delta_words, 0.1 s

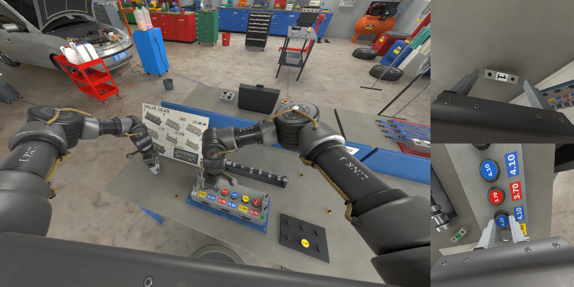R -3 626 290, 0 100 -1, -33 0 -94, 29. L -342 696 455, 0 100 0, -27 0 96, 96. Base. Camera 735, 0 75 66, 100 0 0

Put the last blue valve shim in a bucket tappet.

R right 1 down 2 away 1 tipaway 0 close 2 L right 1 tipaway 0 B500500500
